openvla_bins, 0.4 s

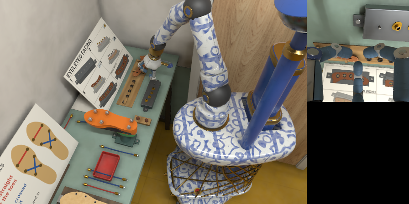R -22 -153 1480, -17 46 87, -70 57 -44, 23, tips 0 -19 132, 17 10 133, -17 10 133. Base. Camera 1178, -3 -58 -81

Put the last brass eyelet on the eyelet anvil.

128 63 168 162 137 155 42 128 128 128 128 128 128 128 128 128 128 128 128
